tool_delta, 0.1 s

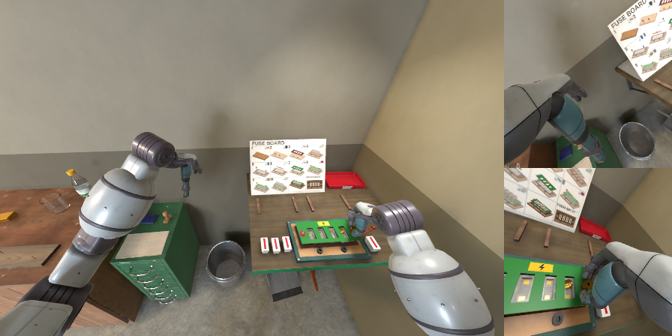R 417 603 394, 1 100 0, 40 0 91, 26, tips 21 34 153, 34 81 155, 9 81 154. L -251 473 531, 0 100 0, -8 0 -100, 119, tips 21 13 152, 30 -130 154, 6 -130 154. Base. Camera 683, 0 61 80, 100 0 0

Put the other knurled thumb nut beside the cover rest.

R499500501500500500499t500500500i500500500 L501500500 B500500500
